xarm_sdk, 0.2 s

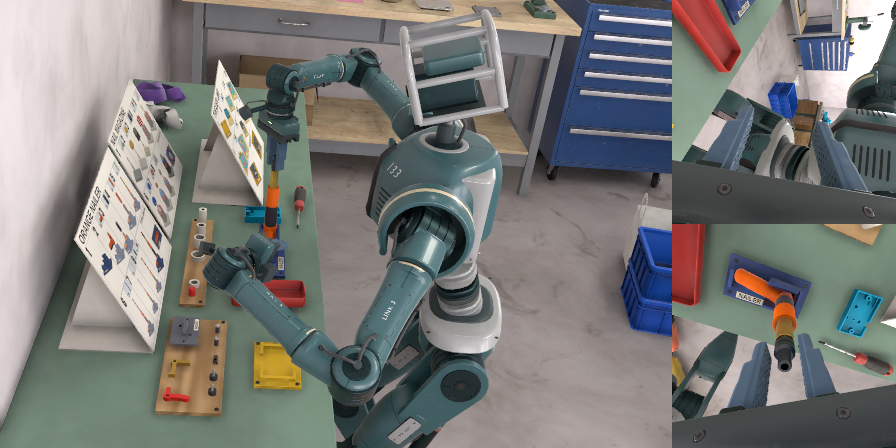R 397 -225 1049, 0 0 -100, 67 -75 0, 26. L 336 173 1028, -32 -87 -37, -39 -23 89, 55. Base. Camera 168 1683 1961, 3 -87 -48, -99 -9 11
right.set_servo_cartesian([396.7, -224.6, 1049.1, 180.0, -0.1, 41.7])
right.set_gripper_position(204)
left.set_servo_cartesian([336.0, 172.7, 1027.9, 112.3, -15.6, -26.4])
left.set_gripper_position(427)
base.move(0.0, 0.0, 0.0)

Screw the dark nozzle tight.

right.set_servo_cartesian([396.7, -224.6, 1049.0, 180.0, -0.1, 41.6])
right.set_gripper_position(3)
left.set_servo_cartesian([336.0, 173.0, 1028.0, 112.3, -15.6, -26.4])
base.move(0.1, 0.0, 0.0)
